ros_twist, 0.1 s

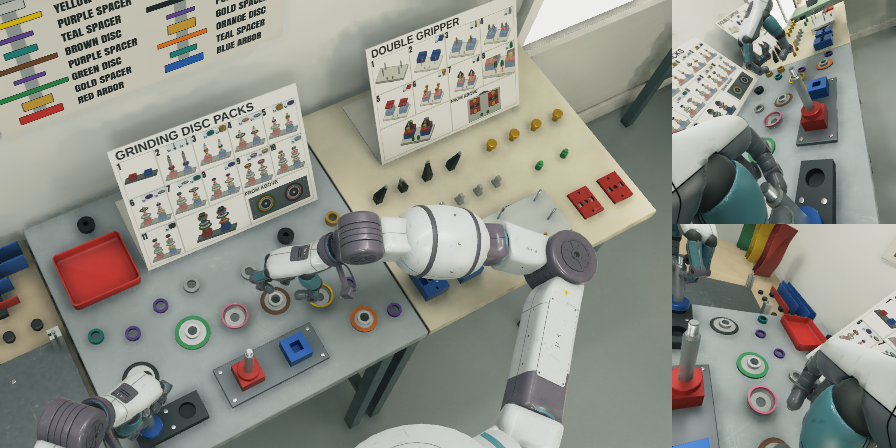R 647 -73 117, -6 9 -99, 65 76 2, 23, tips 24 28 133, 25 89 135, 8 54 92. L 551 273 104, -6 -3 -100, -50 87 0, 3, tips 24 -41 132, 29 -75 135, 9 -54 88. Base. Camera 86 334 1676, 36 -33 -87, -50 -86 11

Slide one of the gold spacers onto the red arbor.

right_twist: {linear: {x: 0.129, y: -0.189, z: -0.043}, angular: {x: 0.03, y: 0.05, z: 0.01}}
right_gripper: {position: 0.023}
right_thumb: {thumb_x: 0.000, thumb_y: 0.000, thumb_z: 0.000}
right_index: {index_x: 0.000, index_y: 0.000, index_z: 0.000}
right_middle: {middle_x: 0.000, middle_y: 0.000, middle_z: 0.000}
left_twist: {linear: {x: 0.000, y: 0.001, z: 0.074}, angular: {x: 0.00, y: 0.00, z: 0.00}}
left_gripper: {position: 0.000}
left_thumb: {thumb_x: 0.000, thumb_y: 0.000, thumb_z: 0.000}
left_index: {index_x: 0.000, index_y: 0.000, index_z: 0.000}
left_middle: {middle_x: 0.000, middle_y: -0.002, middle_z: -0.013}
cmd_vel: {linear: {x: 0.000, y: 0.000}, angular: {z: 0.00}}
